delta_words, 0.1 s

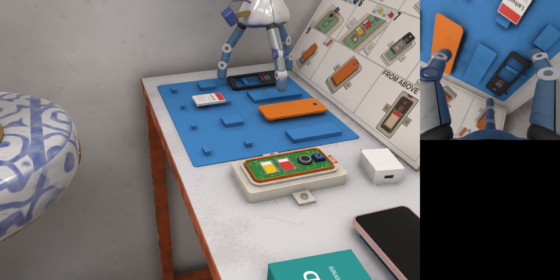R 99 300 732, 5 99 -12, -27 13 95, 142, tips 0 -79 147, 69 40 147, -69 40 147. Camera 337, 0 52 85, 100 1 0

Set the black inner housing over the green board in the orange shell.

R down 13t500500499i500500500m500500500
